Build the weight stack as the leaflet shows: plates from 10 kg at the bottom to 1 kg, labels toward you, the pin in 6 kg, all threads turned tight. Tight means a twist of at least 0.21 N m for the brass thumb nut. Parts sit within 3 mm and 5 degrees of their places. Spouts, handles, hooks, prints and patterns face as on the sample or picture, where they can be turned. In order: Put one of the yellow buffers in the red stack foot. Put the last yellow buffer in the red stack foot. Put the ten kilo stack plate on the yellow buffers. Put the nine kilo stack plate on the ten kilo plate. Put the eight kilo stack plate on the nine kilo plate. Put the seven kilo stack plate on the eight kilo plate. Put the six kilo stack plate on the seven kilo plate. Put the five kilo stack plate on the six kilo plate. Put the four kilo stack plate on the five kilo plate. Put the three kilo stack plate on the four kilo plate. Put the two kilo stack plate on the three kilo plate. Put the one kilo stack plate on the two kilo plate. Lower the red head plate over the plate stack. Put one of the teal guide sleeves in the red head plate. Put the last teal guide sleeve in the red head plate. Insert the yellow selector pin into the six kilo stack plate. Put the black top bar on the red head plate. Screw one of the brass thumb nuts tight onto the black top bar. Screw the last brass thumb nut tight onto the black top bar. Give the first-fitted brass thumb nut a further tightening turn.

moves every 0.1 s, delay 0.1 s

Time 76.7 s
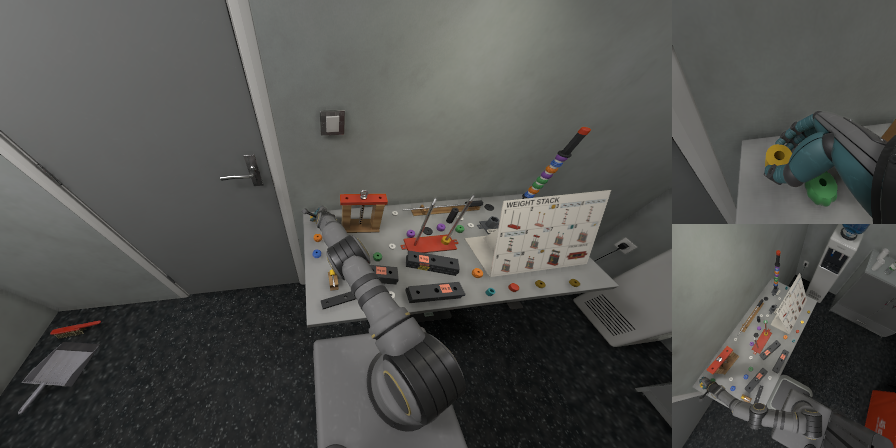C549 R476686429445578530548499588026t513519604i518557605m503558605e507611325

R511439483499507500500t501509498
R514438482499507500500t501511498i499493498
R518438482499508500500t501512498i499492498m500496499
R523440483499507500500t501513497m500496498
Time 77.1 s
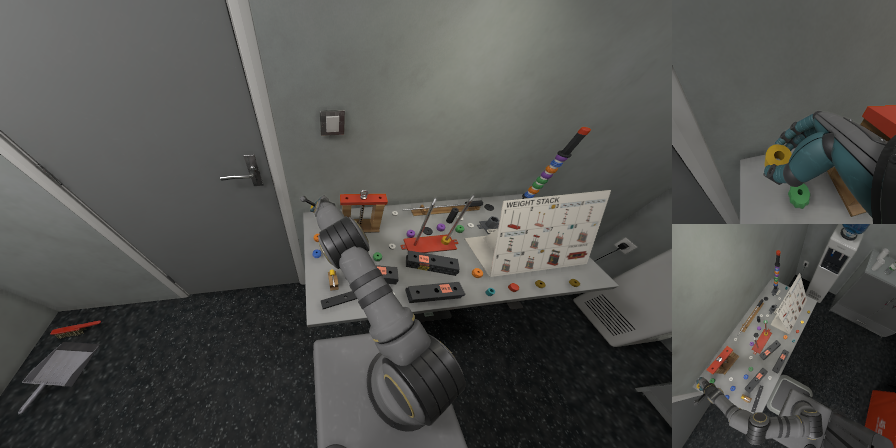C549 R480662423447578534555500584026t513519605i518557606m503558605e503585316

R530443483500507500500
R538448484500506500500
R546455486t501512497
R553462488499503499500
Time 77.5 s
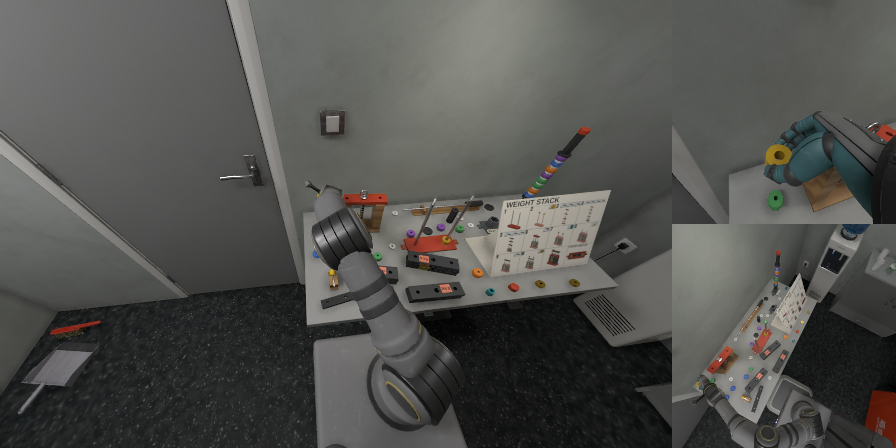C549 R491643417450578538561500579026t513519605i518557606m503558605e506569307

R558469490
R560474490499502500500t501510498i499493498
R561476491t500508498i499494498m501497499
R561477491
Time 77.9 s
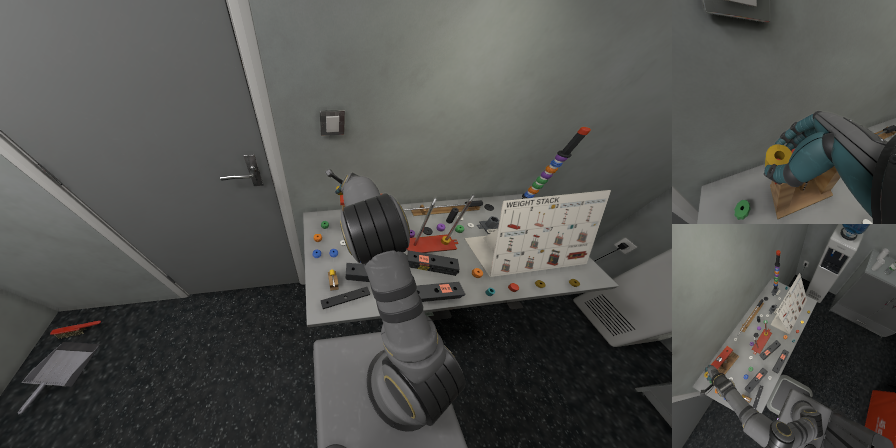C549 R511632413451578539563501577026t513519604i518557605m503558605e520559303

R562478491i500494499m500497500
R562478491500501500500
R562479490
R561482488500502500500
